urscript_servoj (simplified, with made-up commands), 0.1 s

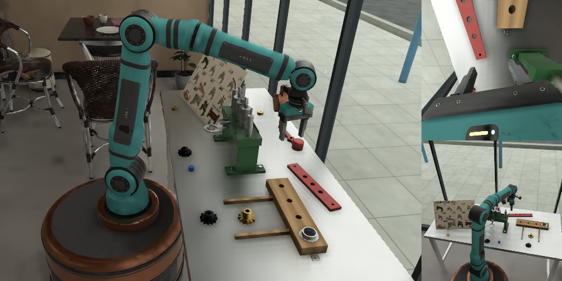R joints 18 4 101 0 75 -121, 661 -191 165, 0 1 -100, -97 -23 0, 70. Base. Camera 156 -1301 810, 16 85 -50, 99 -16 5
servoj([0.3108, 0.0698, 1.7632, 0.0061, 1.3088, -2.1161])
rq_move(93)
set_base([0.000, 0.000, 0.0000])

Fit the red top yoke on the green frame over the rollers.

servoj([0.3523, 0.1525, 1.7531, 0.0060, 1.2384, -2.1495])
